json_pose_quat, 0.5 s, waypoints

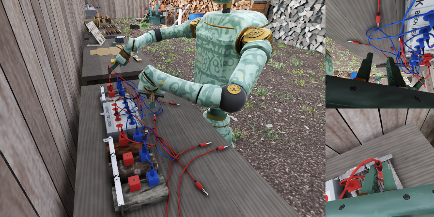R 600 -322 182, 69 -16 -70, -23 -97 0, 12. L 451 82 168, -20 -65 -73, 90 -42 13, 28. Base. Camera 671 848 578, -29 -81 -51, -94 33 0
{"right": {"position": [0.600, -0.322, 0.182], "rotation": [0.046, 0.916, -0.106, 0.383], "gripper": 0.012}, "left": {"position": [0.451, 0.082, 0.168], "rotation": [0.244, 0.799, 0.478, -0.273], "gripper": 0.028}, "base": [0.000, 0.000, 0.000]}

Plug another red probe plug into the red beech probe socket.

{"right": {"position": [0.606, -0.325, 0.152], "rotation": [0.047, 0.908, -0.106, 0.403], "gripper": 0.000}}
